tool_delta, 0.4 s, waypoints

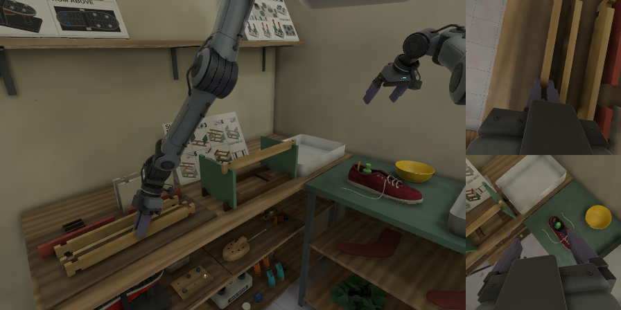R 514 159 908, -10 83 55, 98 0 19, 94. L -313 517 670, -32 89 -31, -69 0 72, 14. Base. Camera 565, -1 37 93, 100 3 0

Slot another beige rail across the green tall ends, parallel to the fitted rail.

R499500500 L481507389478500542486 B500500500
